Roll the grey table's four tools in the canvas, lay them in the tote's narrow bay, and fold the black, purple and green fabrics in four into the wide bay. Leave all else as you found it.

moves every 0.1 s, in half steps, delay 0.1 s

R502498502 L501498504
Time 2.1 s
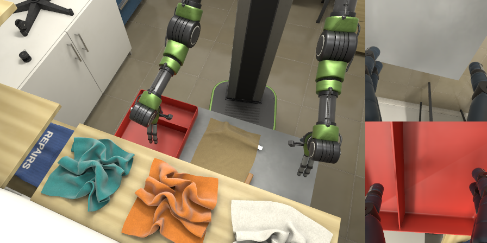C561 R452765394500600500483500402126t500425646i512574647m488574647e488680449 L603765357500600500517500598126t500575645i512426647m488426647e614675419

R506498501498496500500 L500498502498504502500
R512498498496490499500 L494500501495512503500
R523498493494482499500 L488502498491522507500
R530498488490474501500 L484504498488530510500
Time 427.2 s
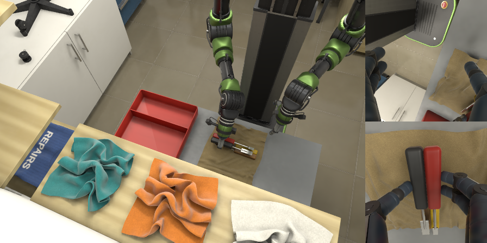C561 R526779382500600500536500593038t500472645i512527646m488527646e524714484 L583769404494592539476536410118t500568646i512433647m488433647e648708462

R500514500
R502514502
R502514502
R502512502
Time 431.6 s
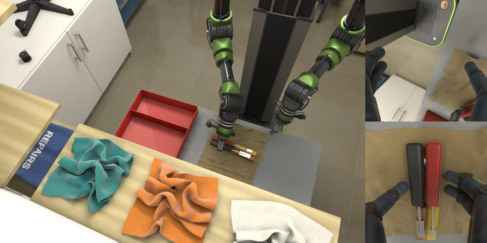C561 R526783382500600500536500593053t500464645i512535646m488534646e524714483 L583769404494592539476536410118t500568646i512433647m488433647e648708462

R500472500 L472498455488502500500i500511500
R498466500 L464496444484502502500t500489499i500511499m500510499
R495466493 L459496435482504501500t500489500i500511500m500510500
R488468484500500498500t500504500i500496500m500496500 L459496433482504501500t500489500i500512500m500511500
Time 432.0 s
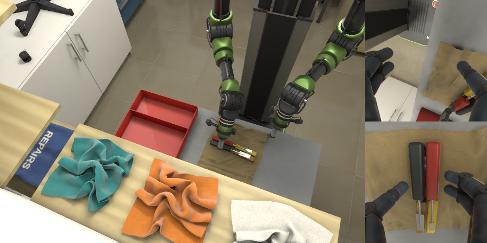C561 R526779382500600500536500593053t500464645i512535646m488534646e524714484 L577769396494595532475530408092t500554645i512446647m488445647e645710458

R483476475i500495500 L459498433482504501500t500488500i500512500m500512500
R482484471498500498500t500505500m500496500 L459500435484504502500t500488500i500512500m500511500
R480490471t500504500i500495500m500496500 L459502435484504502500t500488500i500512500m500511500
R480494469498500498500t500501500i500499500m500499500 L457504435484504502500t500488500i500512500m500512500
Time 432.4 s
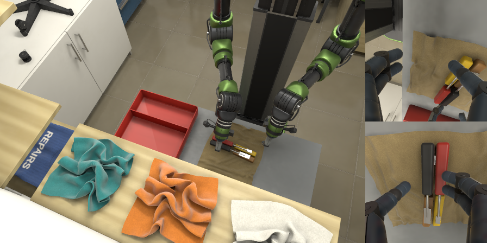C561 R523775378501600500536500593045t500469645i512530646m488531646e524714481 L570769384494597522472520406065t500540646i512460647m488458647e639712451

R478496468t500506499i500495499m500495499 L457506435484506500500t500489500i500512500m500512500
R478500468t500501500i500499500m500499500 L457506435484506500500t500495500i500505500m500510500
R478502468498500498500t500507498i500495499m500495499 L459506435484506500500t500496500i500505500m500505500
R480506469t500500501i500500501m500499501 L459508437484506500500t500497499m500502499
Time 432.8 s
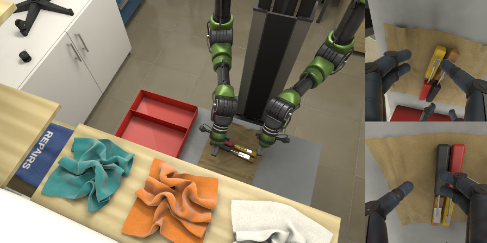C561 R519775372502600499536500593038t500472645i512527646m488528646e524714476 L562770372495599513469511406042t500530646i512471647m488471647e631713444

R480510469t500504500i500497500m500497500 L459512437484506500500t500492498i500506499m500504499
R482514471t500497502i500501501m500501501 L459516437486506500500t500499500i500501500m500502500
R482516471 L463522438488504500500m500501500
R483520475 L465530438490504499500
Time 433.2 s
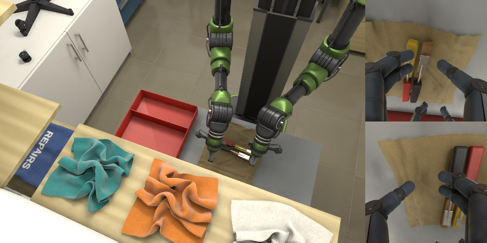C561 R515777366503600499536500593035t500474645i512526646m488526646e524713470 L554772360495600505465503406034t500525645i512474646m488473646e624714437

R483522475t500499500 L466538442t500502500
R485524478 L469542447
R489520480 L476536458498500500500t500501500
R492514487 L482528469
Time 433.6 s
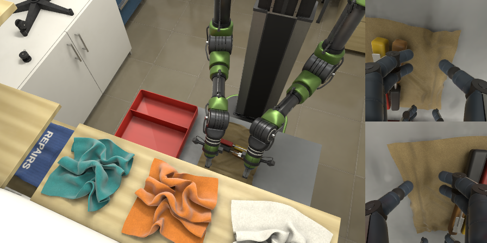C561 R512781361503600499536500593037t500472646i512526647m488527647e523713465 L548779349496600502464501407038t500528645i512473647m488473646e617712428

R495506493 L490514484498500500500
L497506495
hold
hold
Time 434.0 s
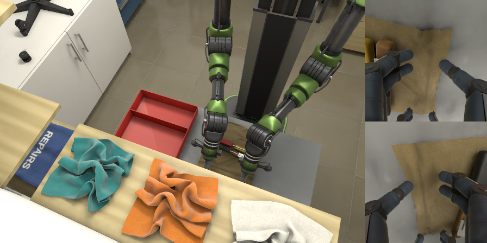C561 R511782360503600499536500593037t500472646i512526647m488527647e523712462 L546782346497600501464500407038t500528645i512473647m488473646e613711424

L502498500
hold
L502500500
R502504502 L500504502
R502510502 L500510502
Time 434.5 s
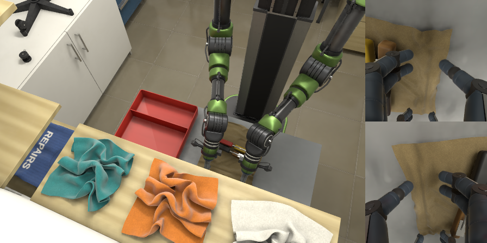C561 R511782360503600499536500593037t500472646i512526647m488527647e523712462 L546782346496600501464500407038t500528645i512473647m488473646e613711424

R500516502 L500514502
R500520500 L502520500
R500522500 L502522500
R500522500 L500522500
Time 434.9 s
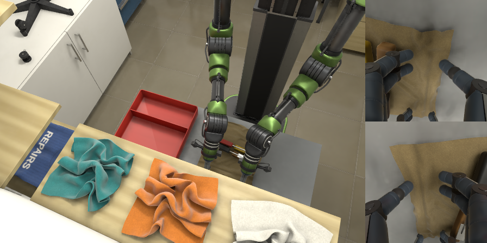C561 R511785360503600499536500593037t500472646i512526647m488527647e523712462 L546785346496600501464500407038t500528645i512473647m488473646e613711424

R500518500 L500518502
R500514502 L500514502
hold
hold
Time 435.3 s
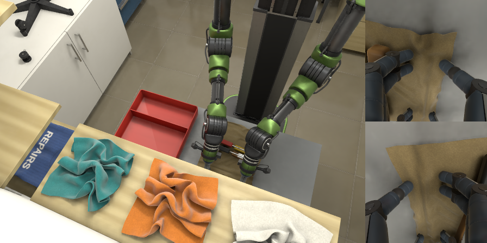C561 R511788359503600499536500593037t500472646i512527647m488527647e523712460 L546789346497600501464500407038t500528645i512473647m488473646e612711423

hold
Ri500501500
Rt500501500i500500501m500499500 Lt500499500
Rt500504499i500498500m500497500 L502502502t500496500i500503500m500502500
R501504504t500509498i500494499m500493499 L503502505t500490497i500507498m500507498
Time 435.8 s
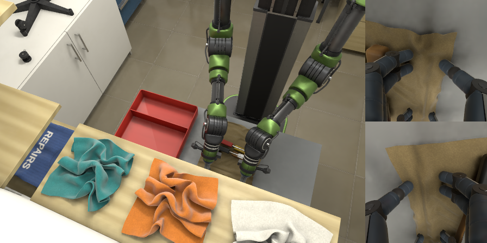C561 R511789360503600499536500593037t500472646i512526646m488527647e523712460 L546789346497600501464500407038t500528645i512473646m488473646e612711423

R503504507t500514495i500489497m500489497 L503502507t500485495i500512497m500512497
R503502508t500515495i500487497m500488496 L503502507t500485495i500513497m500513497
R503502508t500512496i500489498m500490497 L503500507t500489497i500510498m500510498
R503500508t500508498i500492498m500493498 L503500508t500493499i500508499m500507499
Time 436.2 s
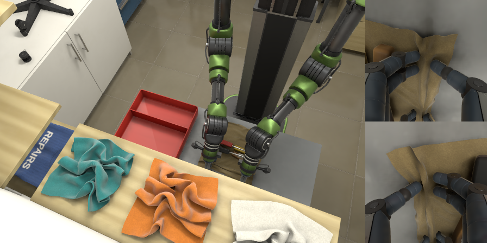C561 R511789360503600499536500593012t500487641i512516644m488515644e523712461 L547789347497600501464500407011t500513641i512485644m488485644e612711423

Rt500506499i500494499m500494499 L503498508t500494499i500506499m500506499
R503498507t500503500i500496500m500496500 L503498508t500497500i500504500m500504500
R503498507t500503500i500496500m500496500 L503498507t500497500i500504500m500504500
R503498507 L503500507t500500501i500502501m500502501
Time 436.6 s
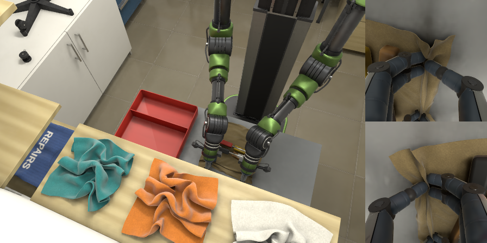C561 R512789361503600499536500593000t500493640i512509643m488509643e523712462 L547789348496600501464500407000t500506640i512491643m488491643e613711424

R503500507t500504500i500496500m500496500 L501500506t500498500i500503500m500503500
R503500507t500502500 L503500507t500499500
R503500507t500501501i500498500m500498500 L503500507t500500502i500500501m500500501
Rt500499502i500500501m500499501 Lt500502502i500498501m500498501
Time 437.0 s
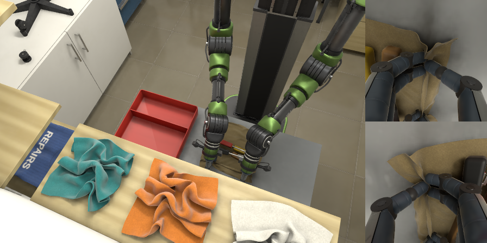C561 R512789362503600499536500593000t500495641i512507644m488507644e523712463 L547789349496600501464500407000t500506641i512493644m488493643e613712425

Rt500498502i500502501m500501501 Lt500503503i500497502m500497502
Rt500497502m500502501 Lt500503502
Rt500497502i500502502m500502501 Lt500503502
Rt500496502i500503502m500502501 Lt500503501m500498501
Rt500496502i500503502m500502501 Lt500503501
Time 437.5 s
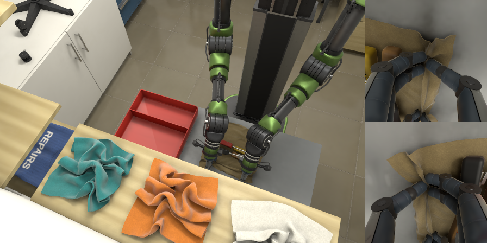C561 R512789362503600499536500593000t500492643i512507644m488509645e523712463 L547789349496600501464500407000t500509644i512492645m488491645e614712425

Rm500502501
Rt500498501i500502501m500501501 Lt500501501m500500501
Rt500502499i500499500m500498499 Lt500498499i500501500m500502499
Rt500504498i500497499m500495498 Lt500495498i500503499m500505498
hold
Rt500503499m500497499 Lm500503499
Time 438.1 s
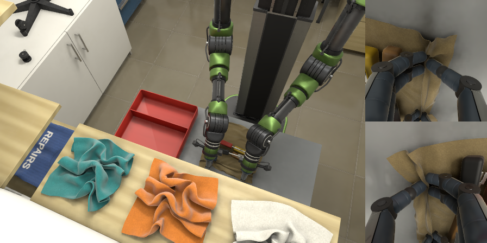C561 R512789362503600499536500593000t500493643i512507645m488508645e523712463 L547789349496600501464500407000t500508643i512493645m488492645e614712425

hold
hold
hold
hold
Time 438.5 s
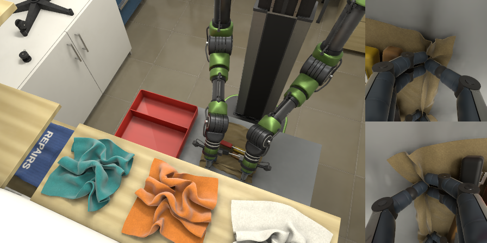C561 R512789362503600499536500593000t500493643i512506644m488507645e523712463 L547789349497600501464500407000t500506643i512494644m488493644e614712425

hold
R501496504 L500496502498500500500
R501492504498500500500 L501492504
R503488507496500501500t500503499 L501486506496500501500
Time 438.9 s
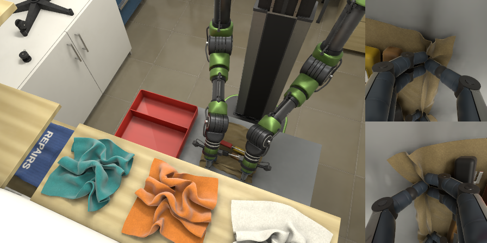C561 R512789363503600499536500593000t500493643i512506644m488507645e523712464 L547789349497600501464500407000t500506643i512494644m488493644e614712425

R503484508496500501500 L503482508495500503500i500502500
R503480508494500501500 L504482511493500503500
R503480508494500501500 L505482509m500502500
R503484507m500497499 L503484507496500501500t500497500
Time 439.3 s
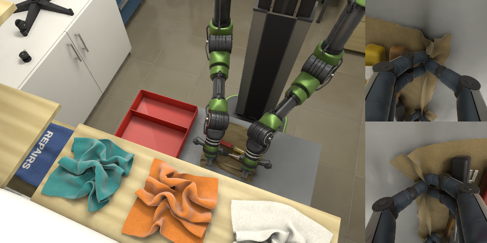C561 R513787364502600496536503593000t500494643i512506644m488507645e523713467 L548787350495600498464497407000t500506643i512494645m488493644e616712428

R503488507498500502500 L501488504t500497499
Lm500502499
Lt500496499i500503499m500503499
L502498502
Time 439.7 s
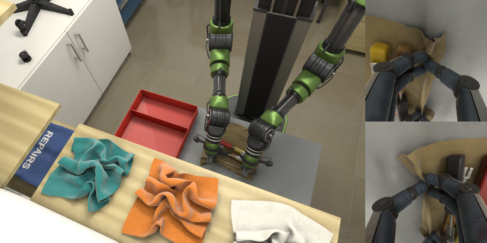C561 R513785364501600494536505593000t500494643i512506644m488507645e524713469 L548784351495600497464495407000t500506643i512494645m488494645e617713429

hold
Lm500504499
Li500504499
R502496502498500500500 L501496504498500500500
R501492504496500501500 L503492507496500501500t500496498
R503486508 L505486509494500501500
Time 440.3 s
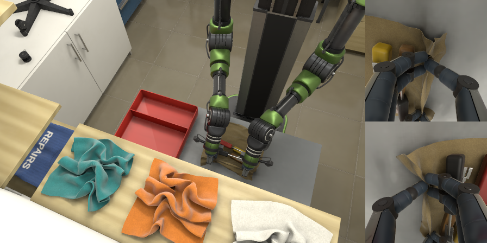C561 R513784364501600494536505593000t500494643i512506644m488507645e524713469 L548784351495600496464495407000t500506644i512494645m488494645e617713429

R504482513493500503500 L504482511493500503500t500495498m500504498
R506482515493500503500 L504482513493500503500
R506482515492500503500 L504482513493500503500
R506482515492500503500 L506484515492498503500
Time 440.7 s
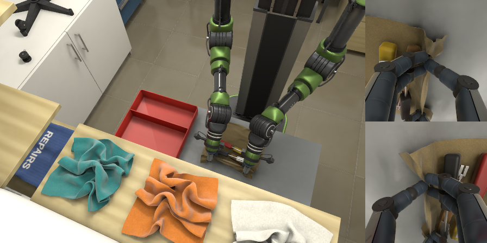C561 R514782366500600491536509593000t500494643i512506644m488507645e524713473 L549782352493600493464491407000t500506644i512494645m488494645e620713432

R506484515492500503500 L506484517492498503500
R506486517492500503500 L508486517492500503500
R507488519492502503500 L507488519492500503500
R507490521492502503500 L507488519492500503500
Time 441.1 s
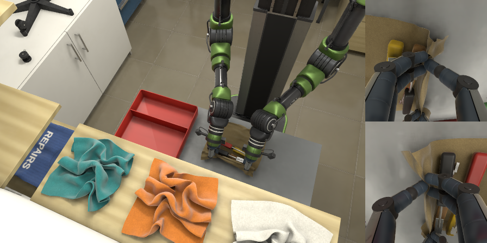C561 R514779368498599486536514592000t500494643i512506644m488507645e524714478 L550779355492599488465486407000t500506644i512494645m488494645e623714436

R509490522492500503500 L507490521491500505500
R507492521492500503500 L507492521491500505500
R507492521491500505500 L509494522492500503500
R509494522492500503500 L509494522492500503500
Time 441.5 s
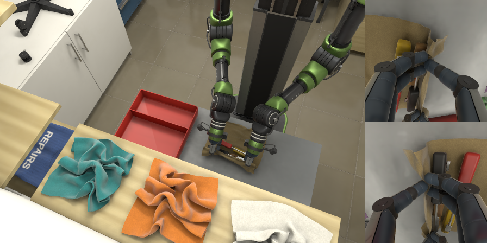C561 R516777372496598480536520591000t500494643i512506644m488507645e524714484 L551777358489598483465480408000t500506644i512494645m488494645e628714440

R509496522492500503500 L509496522492500503500
R509496522490500502500 L509496522492500503500
R509498522492500503500 L509496522492500503500
R508496517492500503500 L507498519492500503500
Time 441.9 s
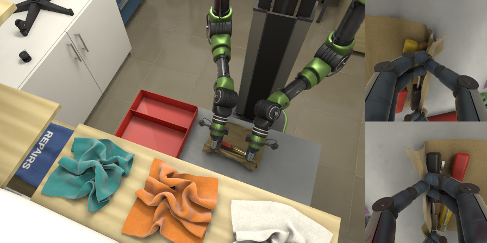C561 R517777375494597475536525590000t500494643i512506644m488507645e524713490 L552776361488597478466475409000t500506644i512494645m488494645e632713443

R504498515 L506498515
hold
hold
hold
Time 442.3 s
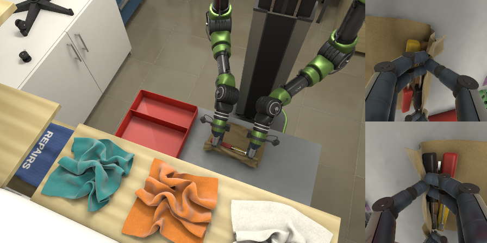C561 R518776377493596472535529589000t500494643i512506644m488507645e523713494 L553776364486596474466471410000t500506644i512494645m488494645e635713445

hold
R502498502
hold
hold
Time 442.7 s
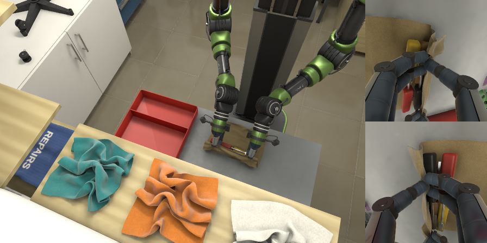C561 R518776377493596472535529589000t500494643i512506644m488507645e523713494 L553776364486596474466471410000t500506644i512494645m488494645e635713445

hold
hold
hold
hold
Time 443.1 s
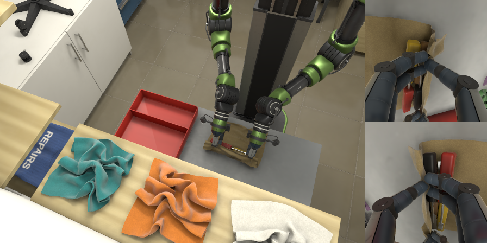C561 R518776377493596472535529589000t500494643i512506644m488507645e523713494 L553776364486596474466471410000t500506644i512494645m488494645e635713445

hold
hold
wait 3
R501500506498500502500 L501498506498500502500
R503500508496500501500 L503500508496498501500
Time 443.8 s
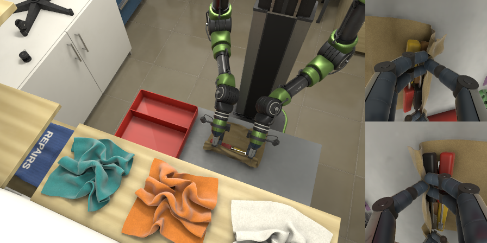C561 R518776377493596472535529589000t500494643i512506644m488507645e523713494 L553776364486596474466471410000t500506644i512494645m488494645e635713445

R506500515493500503500 L506500515493498503500
R508500517493500503500 L508500517493500503500
R507500519493500503500 L507502519493500503500
R507500519492500503500 L507502519493500503500
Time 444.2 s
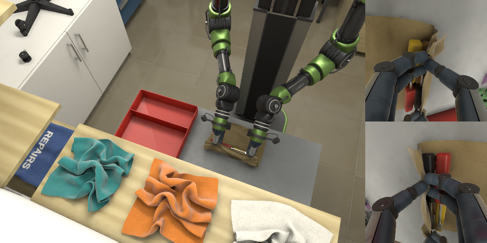C561 R519777379491595469535532588000t500494643i512506644m488507645e523712496 L554776365485595471467468411000t500506644i512494645m488494645e637713446

R508502517492500503500 L507502519492500503500
R508502517492500501500 L507502519492500503500
R507504519492500503500 L506502517492500503500
R507504519492500503500 L506504517492500503500
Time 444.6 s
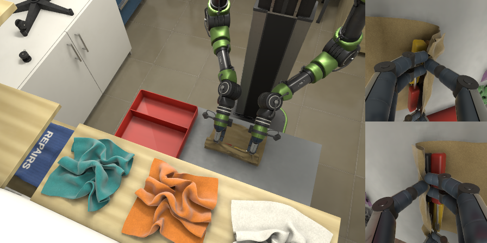C561 R520777382490593465534537587000t500494643i512506644m488507645e522711500 L555777369484593467468463413000t500506644i512494645m488494645e641712448

R507504519492500503500 L507506519492500503500
R505506519493502503500 L507506519492500503500
R506506517492502503500 L508506517493500503500
R506506517492500503500 L508506517493500503500
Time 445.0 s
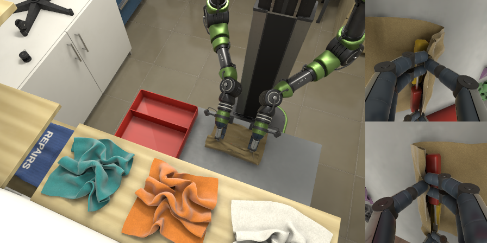C561 R521778385488591460534541585000t500494643i512506644m488507645e520710504 L556778371482591462469458415000t500506644i512494645m488494645e644712449

R506508517492500503500 L508506517493500503500
R506508517493500503500 L506508517492500503500
R508508517493500503500 L506508517492500503500
R506508515493500503500 L506510515492500503500
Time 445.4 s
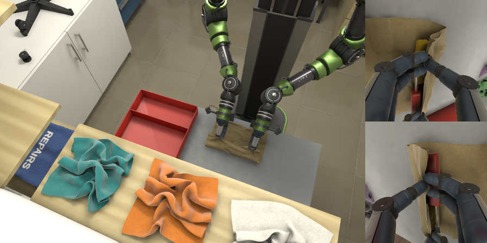C561 R522779388486589456533546582000t500494643i512506644m488507645e518710506 L557779374480589458469454417000t500506644i512494645m488494645e647711449

R506508513494500501500 L506508513
R503506508496500501500 L505506509496498501500
hold
hold
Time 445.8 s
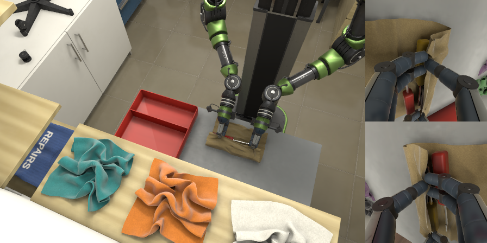C561 R523780390485587453533549581000t500494643i512506644m488507645e517709508 L558780376479587455470450419000t500506644i512494645m488494645e649711449

R502500502 L500500502
hold
hold
hold
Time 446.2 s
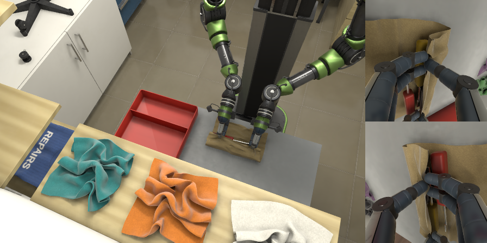C561 R523781390485587453532550581000t500494643i512506644m488507645e517709508 L558781376479586454471450419000t500506644i512494645m488494645e649711448

hold
hold
R498496498 L501496496
R497492493t500499500i500501500m500501500 L499492492t500499499i500501499m500501499
R495490491t500493501i500507501m500506501 L498490490t500507501i500494501m500494501
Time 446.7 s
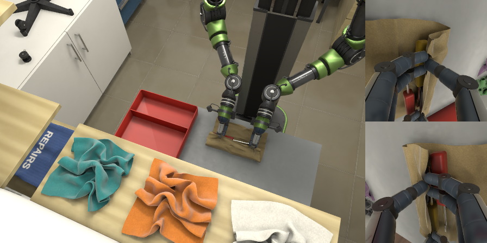C561 R523781390485587453532550581000t500494643i512506644m488507645e517709508 L558781376479586454471450419000t500506644i512494645m488494645e649711448

R497492492t500488503i500511502m500510502 L497492492t500513502i500489501m500489501
R499494496t500489503i500510502m500510502 L498494498t500513502i500488501m500489501
R502496502 L501498504
R504496511t500497500 L504498511t500503500
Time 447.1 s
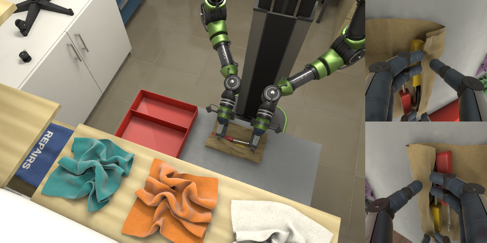C561 R522779388485587453533550581013t500484645i512515646m488515646e517709507 L557779375479586454471450419013t500516645i512486646m488486646e648711449

R505496519 L508498517
R507496521i500501500 L509496522
R509494524 L509494524
R509492522 L507490521
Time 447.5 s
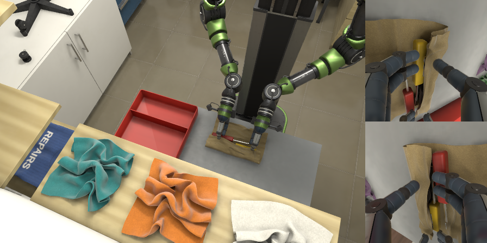C561 R523779391485587453532550581019t500481645i512517647m488518647e516708509 L558779377479586454471450419020t500519645i512482646m488482646e650710449

R507490519t500504500i500496500m500496500 L507488519t500496500i500504500m500503500
R504488511504500499500i500495500m500495500 L504488511504500499500t500495500m500504500
R501488504508500497500t500504500m500495500 L501488504510500498500i500504500
R500484498515500494500i500499499m500498499 L498486498517502494500t500499500i500501500m500501500
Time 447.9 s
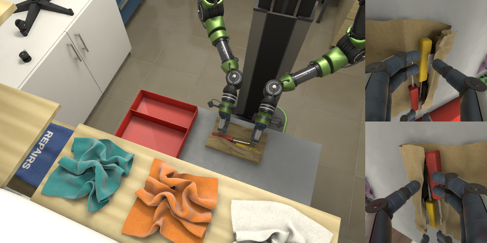C561 R524777394485587453533549581014t500484645i512515647m488515647e514707511 L560777380480587455471450418015t500516645i512484646m488484646e653710449

R499484496521500493500t500505499i500496499m500496499 L499482496522502491500t500497499i500502500m500502500
R497482492524500491500t500501500i500499500m500499500 L497482492524502491500t500499500i500503500m500502500
R496484487524500491500t500503498i500497499m500497499 L496482489524500491500t500497499i500502499
R494486483524498489500t500499501i500501501m500501501 L492488483524500491500t500495498i500504499m500504499
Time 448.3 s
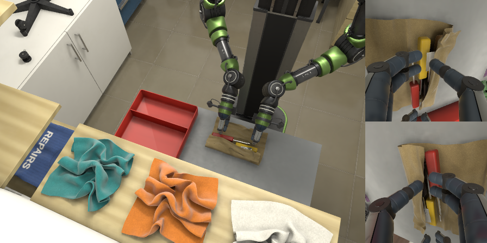C561 R524775394489592463534538586007t500488645i512512646m488512646e517708510 L559775380483592465468462413010t500513645i512486646m488486646e650710450

R493490479526498490500i500500501 L491490478524502491500t500499500i500501500m500501500
R492494473525498492500m500501501 L488494472525502492500t500498499i500502499m500502499
R491498468525498492500 L488496470525502492500t500503502i500498501m500499501
R489500466524498491500 L489500468524500491500i500499501
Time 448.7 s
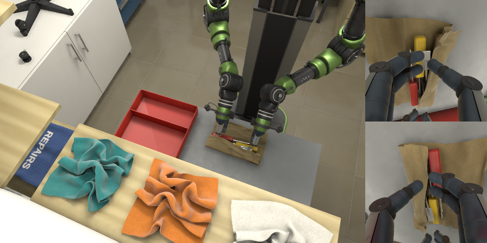C561 R523773390495597477536523590008t500487646i512512647m488512647e521711503 L558773377488597479466476409005t500511644i512489646m488489646e643712449

R487500466522500491500 L489502466522500491500m500499501
R487504468521500493500 L489504466520500491500
R488506470519500493500 L489506468519502493500
R492508475515500494500 L492506475515502494500
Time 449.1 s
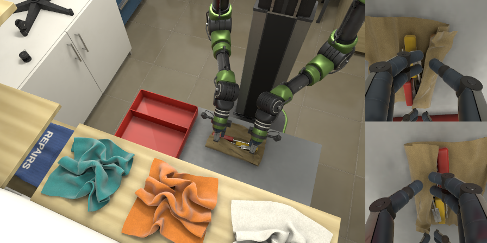C561 R521774384500600491536508593008t500487646i512512647m488512647e524713492 L556774371494600493465491407008t500513646i512488647m488488647e633713444

R495506481510500498500 L492504483510500498500
R497502492 L495502491
hold
L502498500500500500500
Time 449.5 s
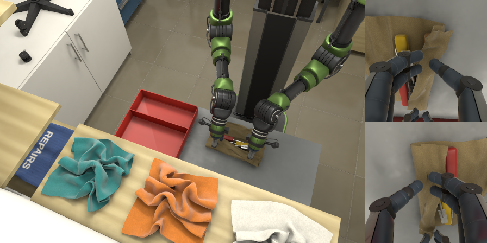C561 R519775380503600499536500593008t500487646i512512647m488512647e524714484 L554775367496600501464500407008t500513646i512488647m488488647e628714440

L502498502
hold
hold
hold
